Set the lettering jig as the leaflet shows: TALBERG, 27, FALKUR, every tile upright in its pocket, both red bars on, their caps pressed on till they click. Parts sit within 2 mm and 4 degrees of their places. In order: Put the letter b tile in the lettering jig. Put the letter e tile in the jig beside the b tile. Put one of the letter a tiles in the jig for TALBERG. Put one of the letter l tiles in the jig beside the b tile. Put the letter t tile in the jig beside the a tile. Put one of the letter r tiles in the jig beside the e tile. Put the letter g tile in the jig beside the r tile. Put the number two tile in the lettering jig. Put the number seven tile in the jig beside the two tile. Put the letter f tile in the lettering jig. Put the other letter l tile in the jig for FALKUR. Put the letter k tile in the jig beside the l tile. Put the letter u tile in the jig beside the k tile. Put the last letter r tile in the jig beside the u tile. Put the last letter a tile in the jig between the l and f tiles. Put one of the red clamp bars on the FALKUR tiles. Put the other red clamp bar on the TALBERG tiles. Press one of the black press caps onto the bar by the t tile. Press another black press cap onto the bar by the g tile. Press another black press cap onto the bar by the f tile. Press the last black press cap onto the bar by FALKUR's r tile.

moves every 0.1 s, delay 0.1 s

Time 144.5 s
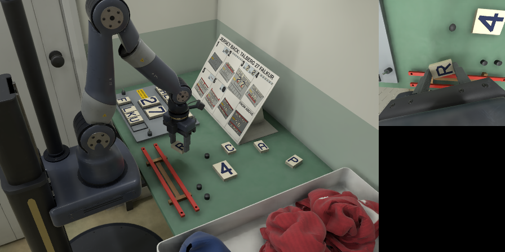C538 R491713497501600500570499429055e448584477

R469500534501541500500
R470500533501540501500
R470500533501540501500
R470500534501540501500
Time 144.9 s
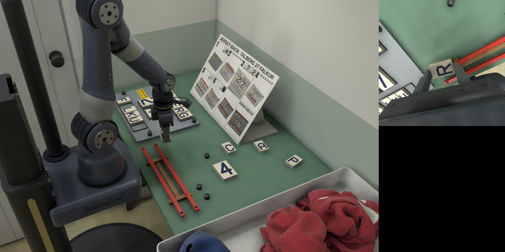C538 R477713511501600500516500401055e443583481

R470500533501540501500
R469500533500540501500
R469500534500540501500
R470501534501539500500
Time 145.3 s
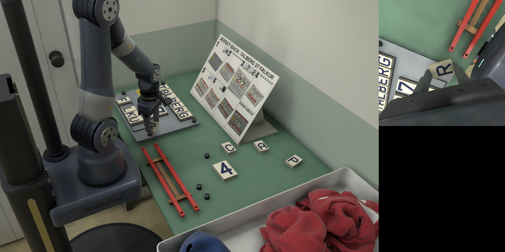C538 R463713526501600499456500410055e439584486

R474504529501535500500
R479507524501529501500
R486513517501520501500
R491517510500513501500
